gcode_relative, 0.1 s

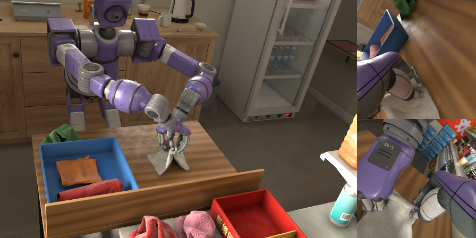R 610 167 88, 7 2 -100, 1 100 2, 0, tips 14 34 125, 20 50 125, 4 49 126, -13 47 122. L 527 168 31, 28 10 -95, 1 99 10, 0, tips 14 -37 126, 20 -52 126, 3 -51 127, -12 -47 122. Base. Camera 1634 -404 927, -75 41 -52, 39 91 16

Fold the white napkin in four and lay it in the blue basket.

T1 G91 G1 X-0.1 Y0.0 Z1.0 A-0.1 B0.2 C0.0 S0.0
T2 G91 G1 X-0.8 Y0.3 Z4.0 A-0.2 B0.5 C0.0 S0.0
